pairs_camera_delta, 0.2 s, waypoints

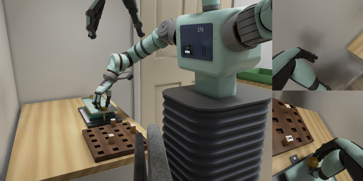R -137 69 893, 1 97 25, -69 19 -70, 22, tips 9 22 104, 19 57 105, 4 57 105. L -36 -112 411, 1 97 25, 92 -11 39, 81, tips 13 10 103, 18 -89 104, 3 -90 105. Base. Camera 350, -1 -97 -25

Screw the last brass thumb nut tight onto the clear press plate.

R: position x=+0 y=+0 z=+0 rotation rx=+0.1 ry=+0.0 rz=+0.1 grip=+7 thumb thumb_x=+0 thumb_y=-6 thumb_z=+0 index index_x=+0 index_y=+5 index_z=+0 middle middle_x=+0 middle_y=+6 middle_z=+0 | L: position x=+0 y=+0 z=+0 | base forward=+0 left=+0 turn_left=+0.0
